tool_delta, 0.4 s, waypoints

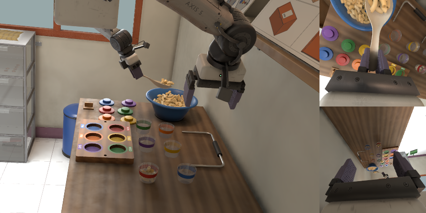R 153 302 796, -5 95 31, -99 0 -16, 94. L -29 544 1626, 50 86 10, 39 -12 -91, 18. Base. Camera 775, 5 39 92, 99 -13 0

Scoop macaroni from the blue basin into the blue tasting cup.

R500500500500501501500 L495500496500500500482 B500500500
